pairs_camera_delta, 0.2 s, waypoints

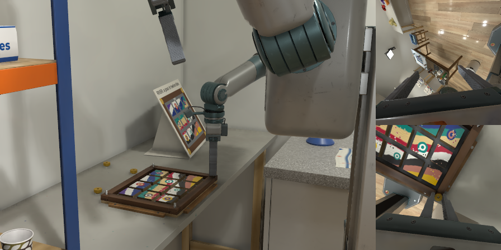R 83 151 1522, 0 97 23, 8 -23 97, 23. L -31 -159 759, 22 79 -57, 19 54 82, 128. Base. Camera 539, 1 -97 -23

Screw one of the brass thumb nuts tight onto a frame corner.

R: position x=+0 y=+0 z=+0 rotation rx=-0.5 ry=+59.6 rz=+14.0 grip=-23 | L: position x=+0 y=+0 z=+0 rotation rx=+0.2 ry=+0.2 rz=+0.1 | base forward=+0 left=-1 turn_left=+0.0
